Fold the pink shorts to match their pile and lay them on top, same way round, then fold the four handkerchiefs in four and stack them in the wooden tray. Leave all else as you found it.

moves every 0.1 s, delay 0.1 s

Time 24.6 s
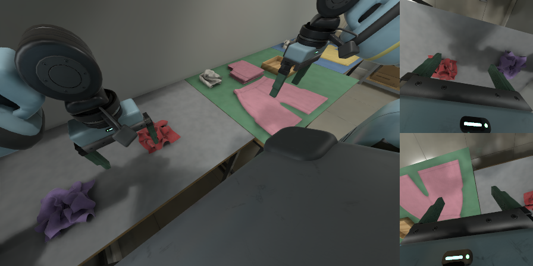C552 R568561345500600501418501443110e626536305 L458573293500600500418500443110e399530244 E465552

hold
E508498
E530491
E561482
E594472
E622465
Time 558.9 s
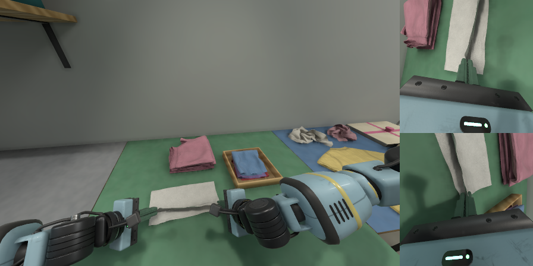C534 R515618313466576556492439579002e606551290 L461618307548566557508562422002e366568244 E494534

hold
hold
R500499500 L500498500499501500500
R500498500 L500495500e499500499
R500497500 L501492501499501500500e498501498
R500497500 L502491500499502499500e500500499
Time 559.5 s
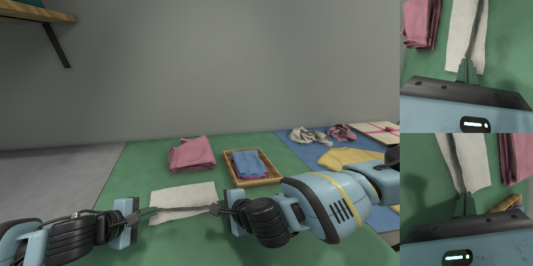C534 R515618313466576556492439579002e606550290 L461617307549567556508561421002e365568243 E494534

R500497500 L502492498499502499500e500499499
R500498500 L502494497e499501498
R500498500 L503497494e500505497
L503499493e500506496
R500502500 L502504493e500508495
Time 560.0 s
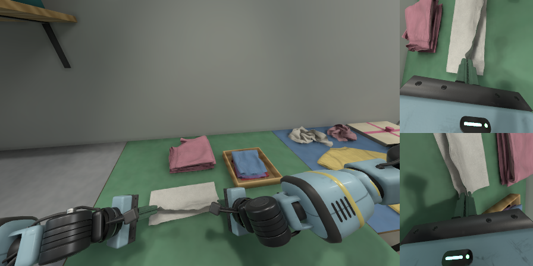C534 R515617313466576556492439579002e606550290 L463614306550567554507560420002e365568242 E494534

R500504500 L501507494e501509495
R500504500 L501510496e501510495
R500504500 L500509498e503510496
R500504500 L500508499e501509496
R500503500 L500505500e501507497
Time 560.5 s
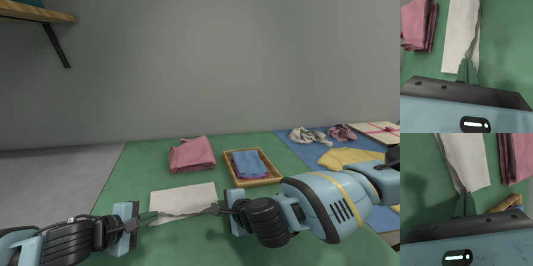C534 R515618313466576556492439579002e606551290 L463617303550567554507559420002e366573240 E494534

Le501504498
L500501500
hold
hold
hold
R500501500500500500511 L500501500500500500511e501504498
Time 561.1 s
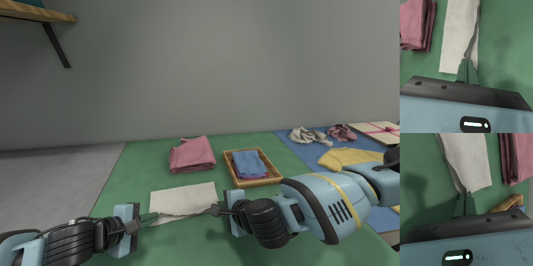C534 R515619313466576556492439579002e606551290 L463619303551567554507560420002e366575239 E494534

Le501504498
hold
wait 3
R501499500 L499500500
R504498501 L495499499
R508496501 L491498497
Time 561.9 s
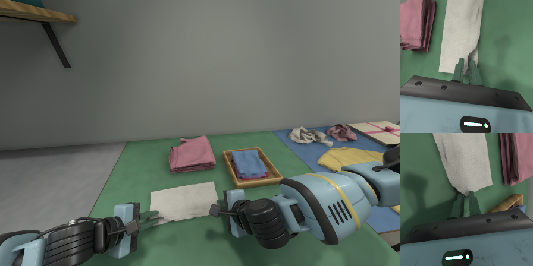C534 R515619313466576556492439579013e606551290 L463619303551567554507560420013e366576238 E494534

R511494501 L488496496
R512492501 L486494496
R511489502 L485491496
R510487503500501500500 L485489497
R507487504498503501500 L488489499499501502500
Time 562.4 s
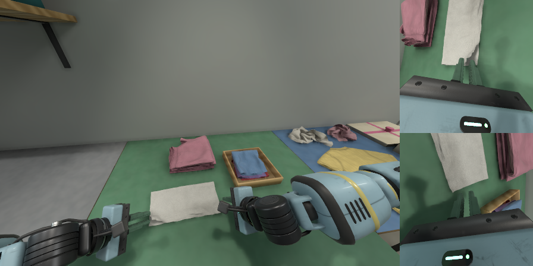C534 R520615314466576556492439579013e612548286 L456616301551567554507560420013e362571233 E494534

R503489504495505502500 L491489501499502505500
R501488505492508502500e497486502 L491487503498502507500
R501486505491510502500e495484503 L490485503498502509500
R500485505490511503500e496486502 L489483503498503510500
R500487505489512503500e497489502 L489482503498503510500
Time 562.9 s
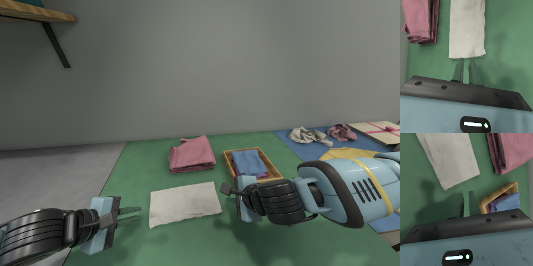C534 R522608316470580551503447585013e613542286 L451609302545573551499558419013e360564232 E494534

R500491506489513503500e496492503 L489484502497504510500
R500494505490513503500e492493504 L489485501497506509500
R499496505491514502500 L490487502498506508500
R499495505492515502500 L490487502498507508500
R498496505492515502500 L491488501498507508500
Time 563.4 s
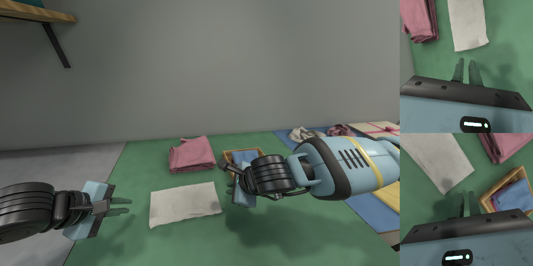C534 R522604319477588541527465590013e610538287 L445601303536582545481553417013e360558236 E494534

R497497505491514501500 L491488501498507507500
R497497505491514501500 L491489501498507507500
R497498504492515502500 L491489501498507508500
R496499503492515502500 L492489501498507508500
R496499503492514501500e489496506 L492489501498507508500
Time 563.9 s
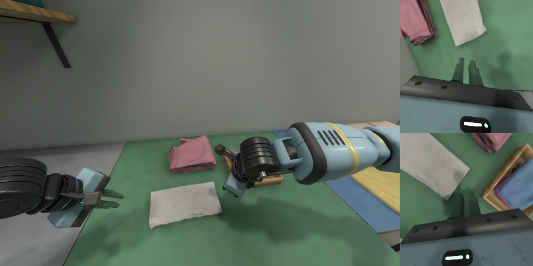C534 R521602322484593532552481583013e605537291 L440594304529588537463546419013e361555239 E494534

R495499503492514502500 L491490501498507508500
R495499503492515502504 L491490500498507507505
R496501502492515500500 L491489500498507506500
R496502502493515499504 L491489500497508506505
R496503502494516499500 L491489499496509506500
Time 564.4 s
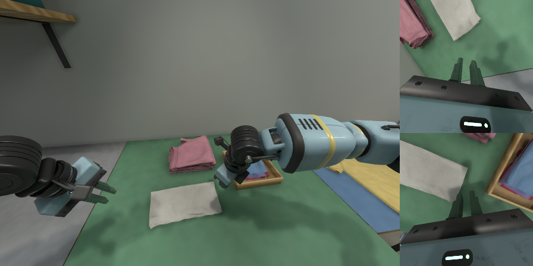C534 R518602323488597520573495568017e599536294 L435588304521593530447537424018e362551242 E494534

R496504501495516499503 L491489499496509506505e502489505
R495506501495516498500 L491489499496509505500e502491505
R494508501494515498504e485502506 L491489499496509505506e503494506
R494509501494515498500 L491489499496509505500e504496507
R494508501495516499500 L491488500496509505500e503493506
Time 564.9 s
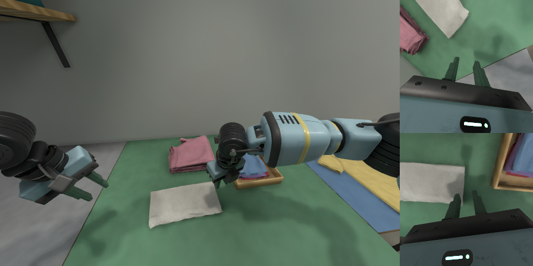C534 R516604323496599511590499544028e592537297 L430582303516597520431525432034e363547244 E494534

R495511499495515499500 L492491499496508505500
R495509500495513499505 L493491499497507505506
R495508500496510499500 L494493499497506504500
R496506500497507499500 L496495499498505503500
R498503499499504499500 L498497500
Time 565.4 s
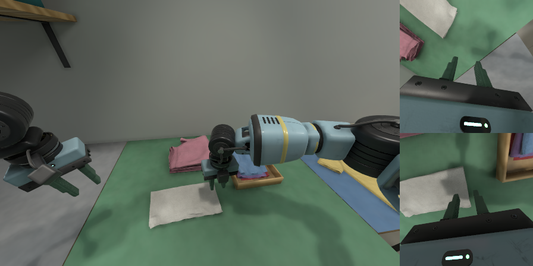C534 R513609324499600501598500519033e586540299 L426577303510599512420515442040e364544247 E494534

hold
R500500500
hold
hold
R499503499500500501500
R498507498499499502500
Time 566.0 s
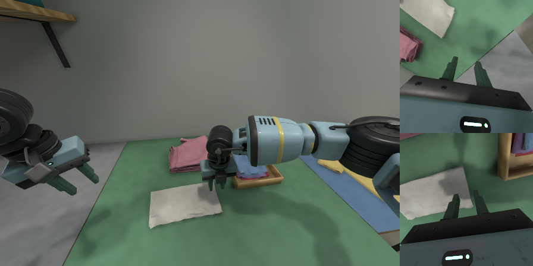C534 R512610324500600500599500516033e585541300 L426576303509599511418514444040e364544248 E494534

R498511497499499503500
R498513497500499503500
R497515496500499503500
R498515497499499503500
R499515499
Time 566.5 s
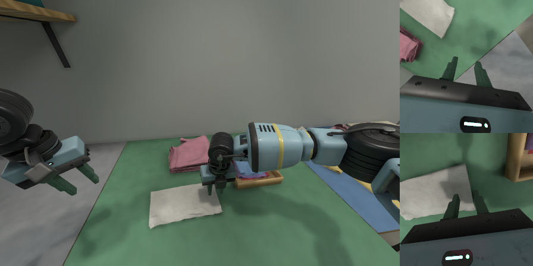C534 R511616322495600500598505517033e586545299 L426576303509599511418514444040e364544248 E494534

R499515499500500501500
R499512500
R500508500
hold
hold
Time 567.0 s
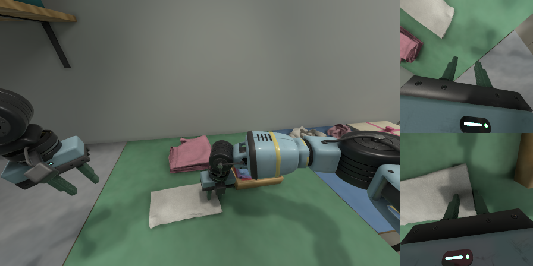C534 R510622322493600499598507518033e586549299 L426576303509599511418514444040e364544248 E494534

hold
R499502499500500501496
R498502499500500501492
R497502499
R496502499499500500495
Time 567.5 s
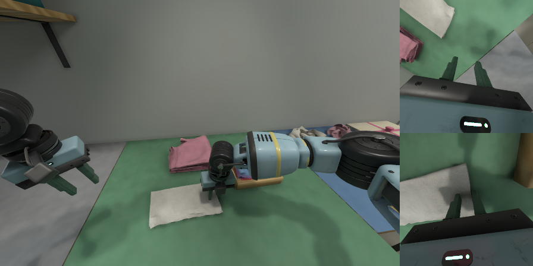C534 R510622322493600500598507518025e586549299 L425576303509599511418513444040e364544248 E494534

R495502499
R496501499500500501496
R497501499
R498501499500500500496 L500500500
R498501499
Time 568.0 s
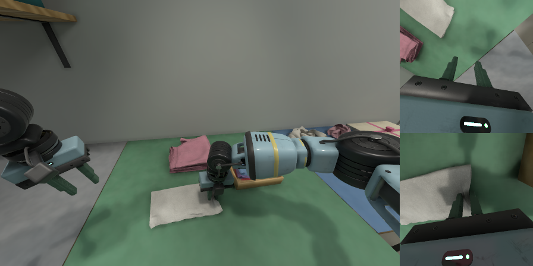C534 R509622321493600500598507518013e585549300 L426576303509599511418513444040e364544248 E494534

R498501500499500500497
R498501500
R498502499500500500497
R497501499
R498501499500500500503
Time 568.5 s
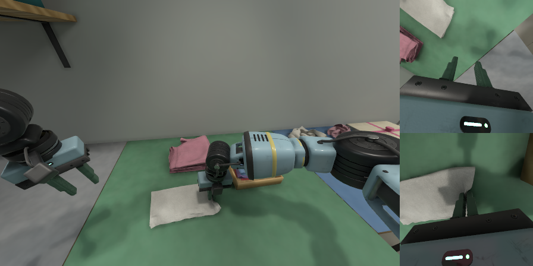C534 R508622321493600499598507517005e584549300 L426576303509599511418514444040e364544248 E494534

hold
R499502500500500500495
hold
hold
hold
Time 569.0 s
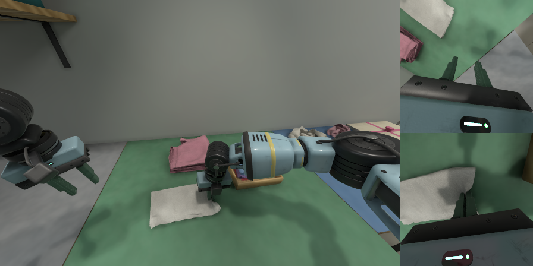C534 R507622321493600499598507517003e583549300 L425576303509599511418514444040e364544248 E494534

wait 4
R498495499500500498500
R496487499500500497500e492488502
R493479499501500496500
R491475498501500495500
R488473498
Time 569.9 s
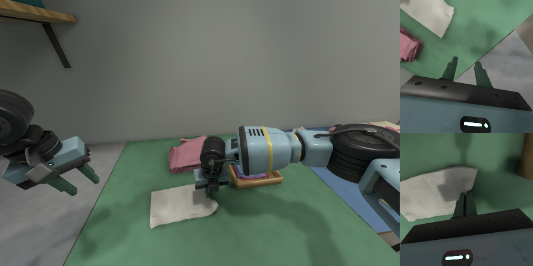C534 R505617321497600500598503517003e580546301 L426576303509599511418513444040e364544248 E494534

R485471498500500498500
R484471497500500499500
R483470498
R485471498
R486470498
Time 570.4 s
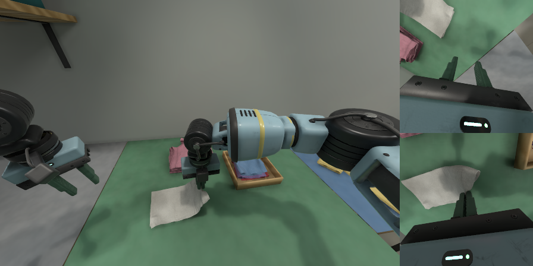C534 R497601319500600500598500518003e573538302 L426576303509599511418513444040e364544248 E494534

R487470498
R487469498
R488468498e489481497
R489468498
R492468499
